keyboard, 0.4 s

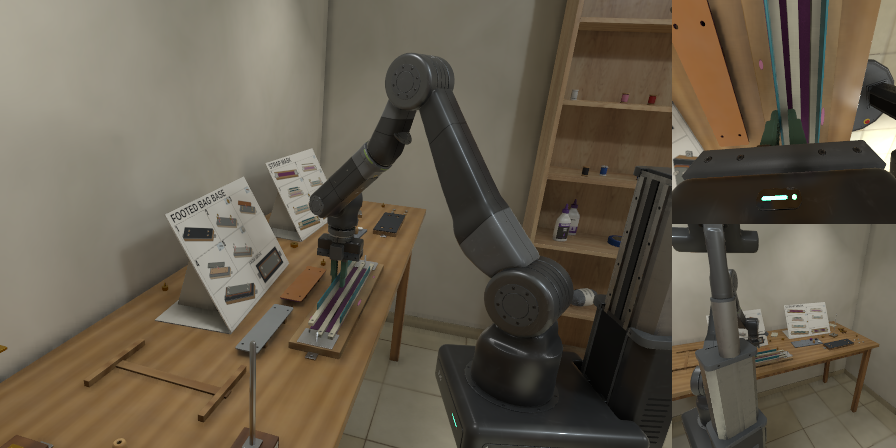R 37 515 1095, 0 100 -1, 96 0 -28, 11. Base. Camera 571, 2 31 95, 100 -6 0

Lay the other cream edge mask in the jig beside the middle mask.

> f4 x11
